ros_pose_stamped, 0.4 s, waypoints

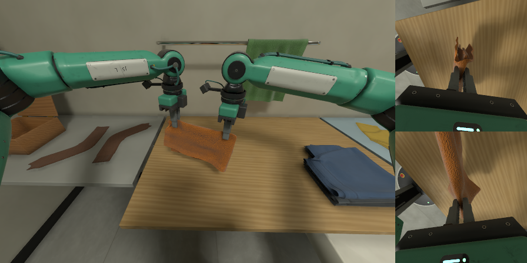R 509 -98 1005, 0 0 -100, 92 -38 -1, 9. L 582 84 1006, -1 1 -100, 92 -38 -1, 9. Base. Head 0 34. Camera 144 0 1269, 82 0 -57, 0 -100 0
right_pose: {position: {x: 0.5087, y: -0.0983, z: 1.0052}, orientation: {x: -0.832, y: -0.555, z: 0.001, w: 0.003}}
right_gripper: {position: 0.0090}
left_pose: {position: {x: 0.5821, y: 0.0841, z: 1.0055}, orientation: {x: -0.831, y: -0.556, z: 0.000, w: 0.005}}
left_gripper: {position: 0.0087}
base: {forward: 0.0000, left: 0.0000, turn_left: 0.000}
head: {pan: 0.002, tilt: 0.600}

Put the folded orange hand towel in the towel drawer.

right_pose: {position: {x: 0.5344, y: -0.1049, z: 1.0091}, orientation: {x: -0.749, y: -0.662, z: -0.001, w: 0.002}}
right_gripper: {position: 0.0077}
left_pose: {position: {x: 0.5573, y: 0.0910, z: 1.0100}, orientation: {x: -0.748, y: -0.664, z: 0.001, w: 0.005}}
left_gripper: {position: 0.0066}
base: {forward: 0.0000, left: -0.0001, turn_left: 0.000}
head: {pan: 0.001, tilt: 0.601}
